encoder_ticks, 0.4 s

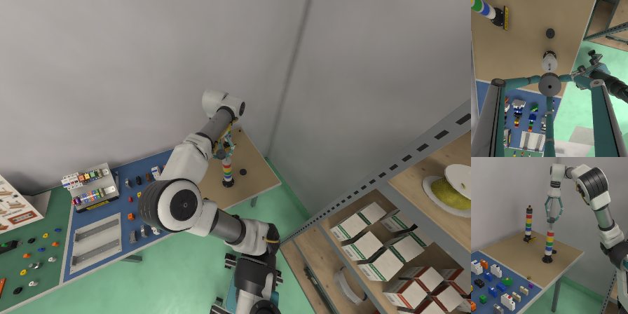R joints 153 -12 87 110 35 85 -32, 331 -519 337, 0 0 -100, -42 91 0, 44, tips 0 -27 199, 25 15 199, -25 15 199. Torso joints 233. Base. Head -74 53. Camera 130 -78 948, 17 -58 -80, -96 -28 0
3791,1906,3035,3304,2449,3017,1683,44,0,-27,199,25,15,199,-25,15,199,233,0,0,2048,1209,2650

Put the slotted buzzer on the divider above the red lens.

3797,1950,3023,3286,2442,3007,1660,29,0,-18,196,12,7,196,-12,7,196,233,0,0,2048,1209,2650
